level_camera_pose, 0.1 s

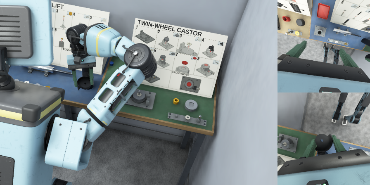R -148 1031 891, 9 91 -39, -97 -1 -24, 54. L -552 858 1076, 0 100 0, 98 0 -19, 110. Base. Camera 1175, 6 77 64, 100 -8 0
R463758473509591461403499476054 L362715519500600500598500481110 B500500500

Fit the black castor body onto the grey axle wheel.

R467758471503591459400499491048
